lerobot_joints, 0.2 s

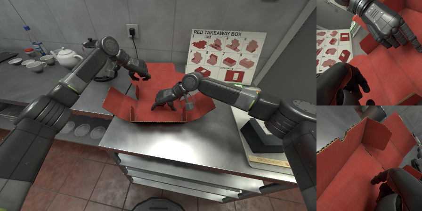R joints 89 29 -86 82 101 -52 -46, 562 -20 812, 18 4 -98, 1 100 4, 75, tips 15 -17 120, 16 103 124, 6 44 74, -10 40 66, -21 39 60. L joints 86 20 -54 57 86 -74 -68, 680 95 909, 36 -1 -93, 0 100 0, 5, tips 17 -33 107, 18 -62 108, 6 -44 74, -10 -40 66, -21 -39 59. Torso joints 192. Base. Head 0 38. Camera 151 1 1276, 69 0 -73, 1 -100 0
{"right_j1.pos": 88.7, "right_j2.pos": 28.8, "right_j3.pos": -86.0, "right_j4.pos": 82.5, "right_j5.pos": 100.6, "right_j6.pos": -51.6, "right_j7.pos": -46.5, "right_grip.pos": 79, "right_thumb_x.pos": 14.8, "right_thumb_y.pos": -16.9, "right_thumb_z.pos": 119.5, "right_index_x.pos": 15.6, "right_index_y.pos": 103.3, "right_index_z.pos": 124.2, "right_middle_x.pos": 6.2, "right_middle_y.pos": 43.6, "right_middle_z.pos": 74.3, "right_ring_x.pos": -9.7, "right_ring_y.pos": 40.2, "right_ring_z.pos": 66.2, "right_little_x.pos": -21.2, "right_little_y.pos": 39.3, "right_little_z.pos": 59.9, "left_j1.pos": 86.0, "left_j2.pos": 20.3, "left_j3.pos": -54.0, "left_j4.pos": 57.1, "left_j5.pos": 86.1, "left_j6.pos": -74.2, "left_j7.pos": -68.4, "left_grip.pos": 5, "left_thumb_x.pos": 17.4, "left_thumb_y.pos": -32.7, "left_thumb_z.pos": 106.6, "left_index_x.pos": 17.8, "left_index_y.pos": -62.1, "left_index_z.pos": 108.1, "left_middle_x.pos": 6.2, "left_middle_y.pos": -43.7, "left_middle_z.pos": 74.0, "left_ring_x.pos": -9.7, "left_ring_y.pos": -40.0, "left_ring_z.pos": 66.0, "left_little_x.pos": -21.1, "left_little_y.pos": -38.6, "left_little_z.pos": 59.5, "t1.pos": 192.4, "forward.pos": 0.0, "left.pos": 0.0, "turn_left.pos": 0.0, "pan.pos": 0.4, "tilt.pos": 38.1}

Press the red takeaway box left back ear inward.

{"right_j1.pos": 88.2, "right_j2.pos": 28.2, "right_j3.pos": -87.2, "right_j4.pos": 81.4, "right_j5.pos": 99.6, "right_j6.pos": -52.1, "right_j7.pos": -46.6, "right_grip.pos": 63, "right_thumb_x.pos": 16.1, "right_thumb_y.pos": -17.2, "right_thumb_z.pos": 119.6, "right_index_x.pos": 17.9, "right_index_y.pos": 91.2, "right_index_z.pos": 127.2, "right_middle_x.pos": 6.2, "right_middle_y.pos": 43.6, "right_middle_z.pos": 74.4, "right_ring_x.pos": -9.7, "right_ring_y.pos": 40.2, "right_ring_z.pos": 65.5, "right_little_x.pos": -20.9, "right_little_y.pos": 39.3, "right_little_z.pos": 59.1, "left_j1.pos": 86.2, "left_j2.pos": 20.1, "left_j3.pos": -54.0, "left_j4.pos": 56.4, "left_j5.pos": 86.1, "left_j6.pos": -74.2, "left_j7.pos": -68.8, "left_grip.pos": 6, "left_thumb_x.pos": 17.2, "left_thumb_y.pos": -32.1, "left_thumb_z.pos": 106.4, "left_index_x.pos": 18.0, "left_index_y.pos": -61.8, "left_index_z.pos": 107.7, "left_middle_x.pos": 6.3, "left_middle_y.pos": -43.8, "left_middle_z.pos": 73.7, "left_ring_x.pos": -9.8, "left_ring_y.pos": -40.4, "left_ring_z.pos": 65.8, "left_little_x.pos": -20.8, "left_little_y.pos": -38.7, "left_little_z.pos": 59.6, "t1.pos": 191.6, "forward.pos": 0.0, "left.pos": 0.0, "turn_left.pos": 0.0, "pan.pos": 0.4, "tilt.pos": 38.1}
